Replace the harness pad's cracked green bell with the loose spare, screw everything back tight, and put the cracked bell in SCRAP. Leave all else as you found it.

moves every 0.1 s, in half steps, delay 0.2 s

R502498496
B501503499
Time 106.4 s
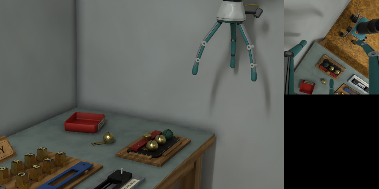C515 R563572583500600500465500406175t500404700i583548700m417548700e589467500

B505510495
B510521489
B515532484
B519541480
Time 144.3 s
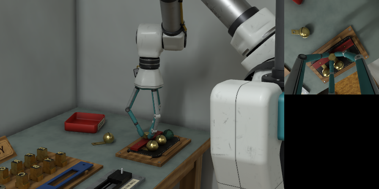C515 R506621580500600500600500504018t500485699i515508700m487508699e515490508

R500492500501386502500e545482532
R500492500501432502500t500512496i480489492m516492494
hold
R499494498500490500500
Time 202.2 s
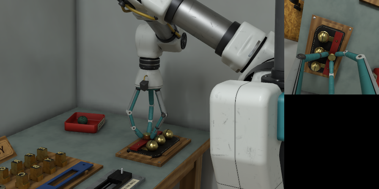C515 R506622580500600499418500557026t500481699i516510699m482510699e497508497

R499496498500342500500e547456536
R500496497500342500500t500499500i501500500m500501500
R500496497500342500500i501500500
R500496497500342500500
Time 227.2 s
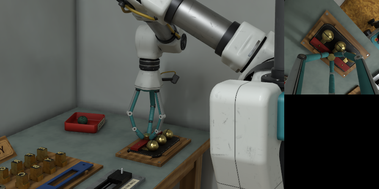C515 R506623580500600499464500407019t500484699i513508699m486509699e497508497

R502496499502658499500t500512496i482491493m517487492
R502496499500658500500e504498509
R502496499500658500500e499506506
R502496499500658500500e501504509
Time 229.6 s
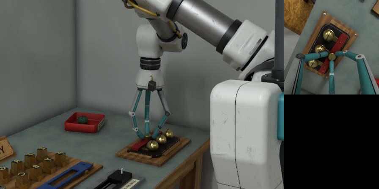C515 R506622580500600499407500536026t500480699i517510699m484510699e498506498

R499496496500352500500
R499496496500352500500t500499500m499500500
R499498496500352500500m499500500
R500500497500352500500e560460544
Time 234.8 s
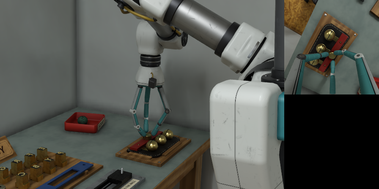C515 R506619580500600500410500544026t500481699i518505699m484514700e496508496

R518388470500408500500t500498500e569398476
R520398469500404500500i500501500e571404479
R517420471500414500500e559428483
R511440478500432500500e542450487
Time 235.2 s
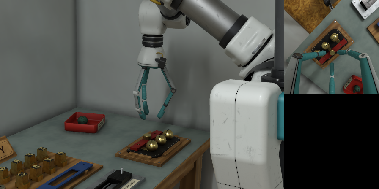C515 R508603577500600500401500513043t500472699i525514699m476515700e502496491

R506462484500456500500
hold
hold
R502496496
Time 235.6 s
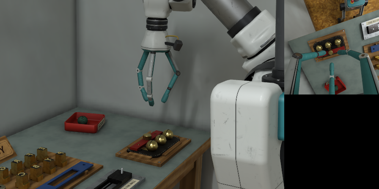C515 R510592574500600500404500473043t500472699i525514699m476515700e510485487

hold
hold
hold
hold
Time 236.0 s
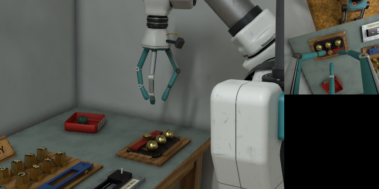C515 R510591574500600500405500469043t500472699i525514699m476515700e511485487

hold
hold
hold
hold
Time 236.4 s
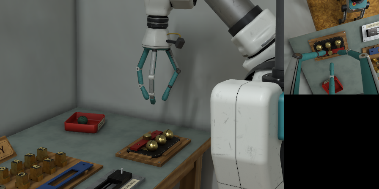C515 R510591574500600500405500470043t500472699i525514699m476515700e511485487

hold
hold
hold
hold
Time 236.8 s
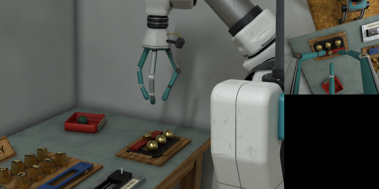C515 R510591574500600500405500470043t500472699i525514699m476515700e511485487

done
